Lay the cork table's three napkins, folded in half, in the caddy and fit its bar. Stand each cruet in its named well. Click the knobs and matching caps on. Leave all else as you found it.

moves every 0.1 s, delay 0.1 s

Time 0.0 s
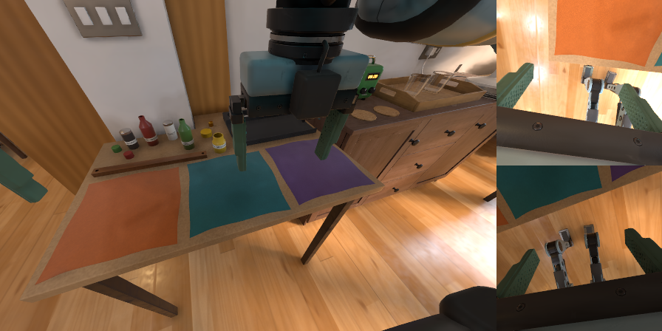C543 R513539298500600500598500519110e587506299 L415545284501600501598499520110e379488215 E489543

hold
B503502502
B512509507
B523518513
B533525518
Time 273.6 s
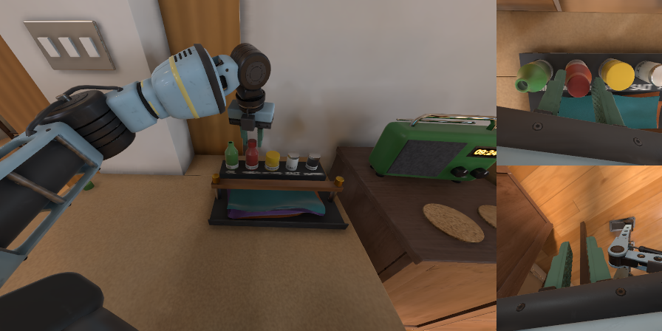C538 R610581214500600501463501407020e619548140 L504565363506597524597500475040e432530320 E522538

hold
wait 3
L499492498
L497483494
L489479485500499500500
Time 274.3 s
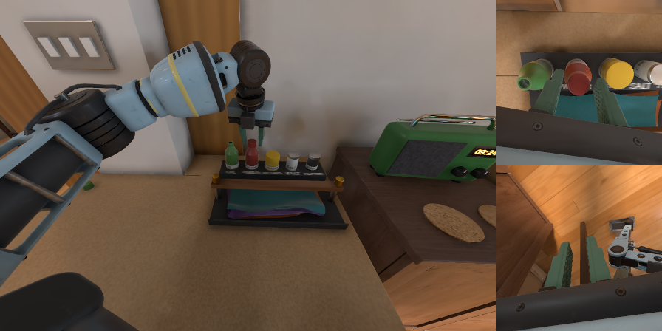C538 R610581214500600501463501407020e619548140 L504563363506597524597500475040e432530319 E522538

L480483477500497500500
L472488475500496500500e468494496
L466495475499496500500e464497494
L462499478499496500500e461501492
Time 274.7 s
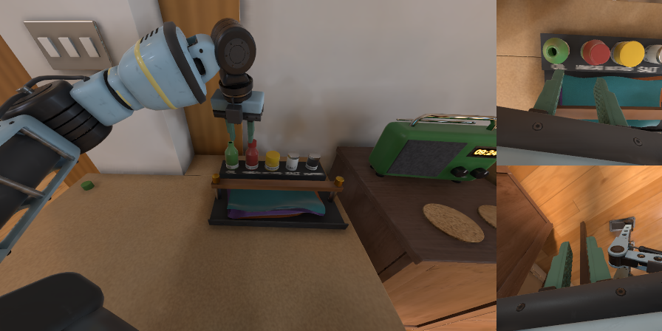C538 R610581214500600501463501407020e619548140 L495556353505597524598500479040e424527318 E522538

L460501481500496500500
L459503483500497501500
L458504485499497501500
L457505487499497500500
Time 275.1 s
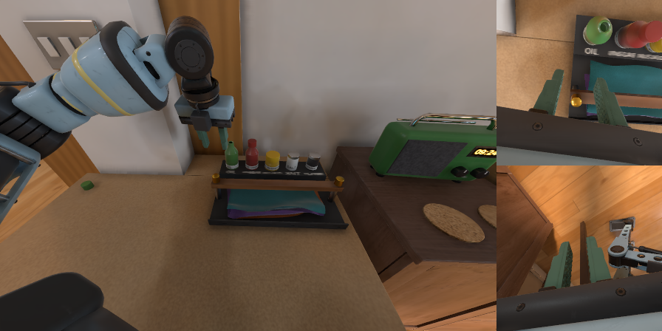C538 R610581214500600501463501407020e619548140 L477557345504597525599500484040e407528314 E522538

L458505489499497500500
L457506491499497500500
L457506493499497500500
L457506496500497500500e466506477
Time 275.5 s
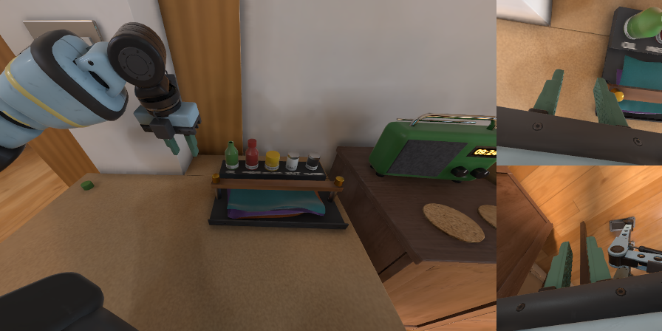C538 R610581214500600501463501407020e619548140 L459559341503597524599500489040e390532306 E522538

L457506498500496501500e470504474
L457506499500496501500
L457506500499497500500
L457507500499497500500
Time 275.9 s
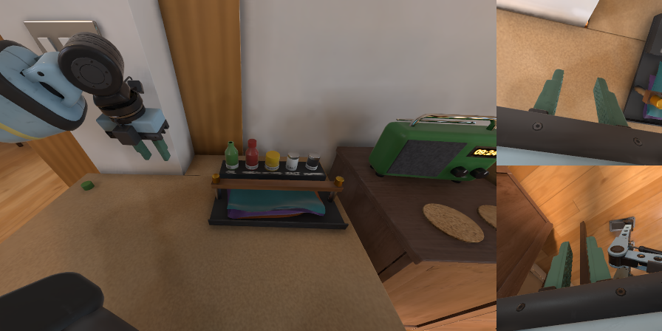C538 R610581214500600501463501407020e619548140 L440562340501597524600500494040e376535295 E522538

L457508500500496500500
L458508500500496500500
L458509500500496500500
L458510501500496500500
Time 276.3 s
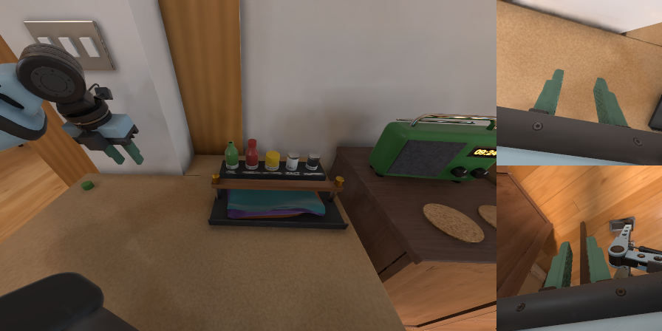C538 R610581214500600501463501407020e619548140 L421565340500597524600500500040e366538283 E522538

L457510501500497500500
L458511501500497500500
L459512501500497500500
L460514501500497500500
